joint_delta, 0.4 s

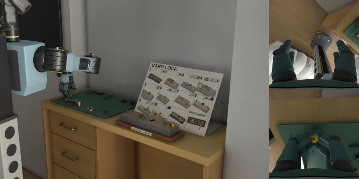R joints 76 7 -87 76 -104 88 -97, 472 37 27, 0 0 -100, 97 -24 0, 0, tips 19 -6 130, 19 6 130, -19 4 129, -19 -8 130. L joints 132 86 -99 134 -64 111 -14, 299 302 256, 0 0 -100, 39 -92 0, 112, tips 19 66 131, 19 -66 131, -19 -66 131, -19 66 131. Torso joints 653. Base. Camera -1067 -1218 613, 85 44 -27, 46 -89 0

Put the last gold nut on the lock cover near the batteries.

R519503513511515521505500t500505498i500491496m500493497r500508497 B500500500
